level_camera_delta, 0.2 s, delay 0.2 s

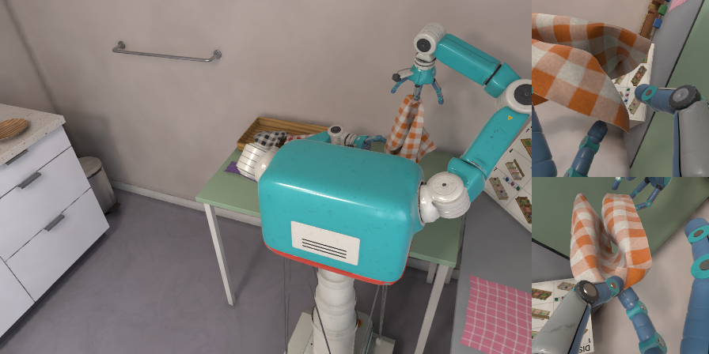R 433 658 1188, 4 97 25, 48 -24 84, 0, tips 0 -5 124, 75 0 122, 0 6 122, -75 0 122. L 369 915 1239, 78 0 -63, -57 41 -71, 40, tips 0 27 123, 96 0 108, 0 -27 123, -96 0 108. Base. Camera 1095, -6 62 78, 100 9 0

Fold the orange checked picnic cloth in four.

R500500500t500534468i500500500m500460456r499500500 L500500500500500500483t500492500i500500500m500509500r500500500 B500500500
